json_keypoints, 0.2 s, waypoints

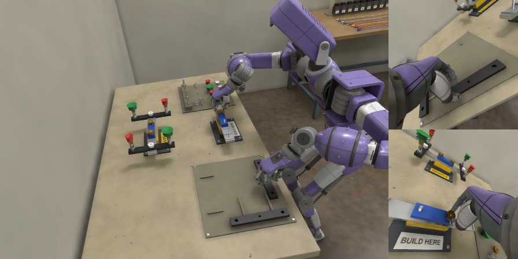R 500 -107 92, 2 0 -100, 95 -30 1, 7, tips 8 32 123, 17 62 125, 7 45 63, -10 43 56. L 407 316 37, 0 0 -100, -100 1 0, 42, tips 15 -19 124, 24 -75 125, 6 -76 125, -10 -40 66. Base. Camera 706 982 825, -5 -80 -60, -99 13 -9
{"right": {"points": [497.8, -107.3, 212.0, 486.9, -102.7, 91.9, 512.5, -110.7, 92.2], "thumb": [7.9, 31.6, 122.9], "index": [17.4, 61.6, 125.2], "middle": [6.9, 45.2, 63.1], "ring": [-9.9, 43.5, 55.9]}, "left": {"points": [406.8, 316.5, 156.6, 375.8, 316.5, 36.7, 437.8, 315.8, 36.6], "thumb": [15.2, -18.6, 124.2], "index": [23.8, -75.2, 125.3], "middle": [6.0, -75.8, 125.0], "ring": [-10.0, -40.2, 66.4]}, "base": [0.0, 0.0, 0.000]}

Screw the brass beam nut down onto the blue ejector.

{"right": {"points": [498.8, -106.0, 211.9, 486.9, -101.2, 91.8, 513.5, -109.8, 92.1], "thumb": [7.8, 30.0, 122.9], "index": [17.0, 62.4, 125.1], "middle": [6.9, 45.0, 63.3], "ring": [-9.9, 43.5, 56.0]}, "left": {"points": [407.0, 316.8, 156.5, 376.0, 316.8, 36.5, 437.8, 316.1, 36.4], "thumb": [15.4, -18.4, 124.2], "index": [23.8, -75.9, 125.3], "middle": [5.9, -75.1, 125.0], "ring": [-10.0, -40.1, 66.1]}}
